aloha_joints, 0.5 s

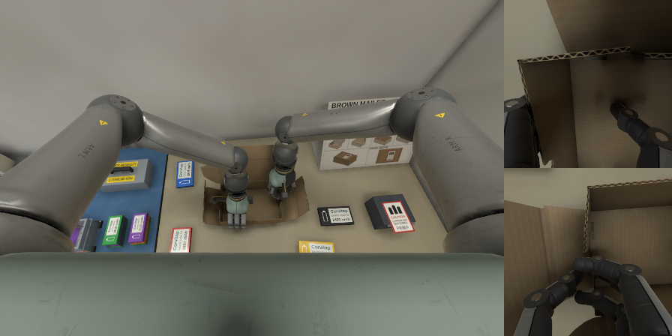R joints 77 18 -117 86 -64 -2 64, 435 -111 70, -18 -4 -98, -7 100 -2, 15, tips 0 -14 145, 23 -8 133, 0 18 147, -23 -11 130. L joints 74 9 -126 90 -54 -5 -12, 359 52 26, -18 2 -98, 98 -4 -18, 60, tips 0 39 143, 23 -41 147, 0 -39 147, -23 -38 147. Torso joints 903. Base. Head 0 60. Camera 118 0 813, 50 0 -87, 0 -100 0
[1.299, 0.163, -2.196, 1.566, -0.949, -0.086, -0.208, 0.48, 0.000, 0.039, 0.143, 0.023, -0.041, 0.147, 0.000, -0.039, 0.147, -0.023, -0.038, 0.147, 1.341, 0.319, -2.042, 1.497, -1.115, -0.029, 1.121, 0.12, 0.000, -0.014, 0.145, 0.023, -0.008, 0.133, 0.000, 0.018, 0.147, -0.023, -0.011, 0.130, 0.903, 0.000, 0.000, 0.000, 0.001, 1.046]

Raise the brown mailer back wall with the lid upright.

[1.286, 0.152, -2.201, 1.523, -0.947, -0.050, -0.231, 0.49, 0.000, 0.043, 0.145, 0.023, -0.035, 0.146, 0.000, -0.035, 0.147, -0.023, -0.038, 0.147, 1.336, 0.277, -2.056, 1.418, -1.151, 0.051, 1.059, 0.11, 0.000, -0.014, 0.145, 0.023, -0.008, 0.134, 0.000, 0.017, 0.146, -0.023, -0.002, 0.137, 0.901, 0.000, 0.000, 0.000, 0.000, 1.046]
